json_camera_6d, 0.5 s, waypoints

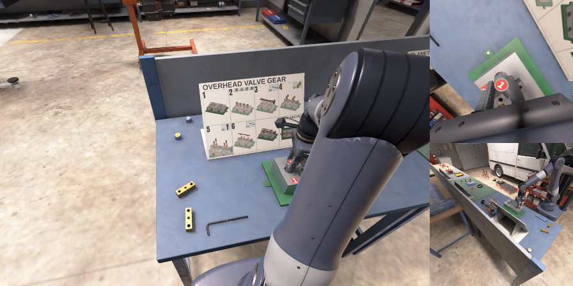R 259 63 707, -9 68 73, 15 -71 69, 28. Base. Head -11 46. Camera 666, 0 -70 -72
{"arm": {"position": [0.259, 0.063, 0.707], "rotation": [-0.985, -0.169, 0.042, 0.151, -0.711, 0.687], "gripper": 0.028}, "base": [0.000, 0.000, 0.000], "head": [-0.200, 0.801]}

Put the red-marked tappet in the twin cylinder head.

{"arm": {"position": [0.261, 0.082, 0.722], "rotation": [-0.985, -0.167, 0.045, 0.152, -0.711, 0.687], "gripper": 0.000}, "base": [0.000, 0.000, 0.000], "head": [-0.200, 0.801]}
